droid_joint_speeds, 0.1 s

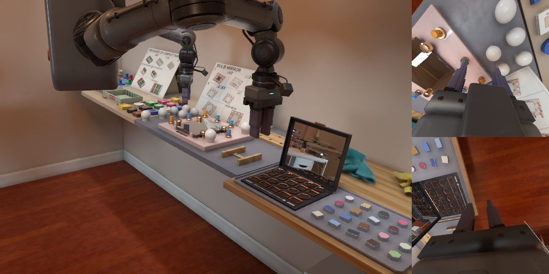R joints 128 62 -127 113 -82 15 28, 430 -370 241, 0 0 -100, -95 -32 0, 30. L joints 105 67 -120 90 -73 6 -92, 462 488 120, 0 0 -100, 41 91 -1, 59. Torso joints 497. Base. Camera -5 -1192 543, 31 89 -33, 95 -31 5

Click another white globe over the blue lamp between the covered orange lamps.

[0.00, 0.00, 0.00, -0.01, 0.00, 0.00, -0.01, 0.68, -0.26, -0.05, -0.06, -0.38, 0.22, 0.03, -0.04, 0.37, 0.000, 0.000, 0.000, 0.00]
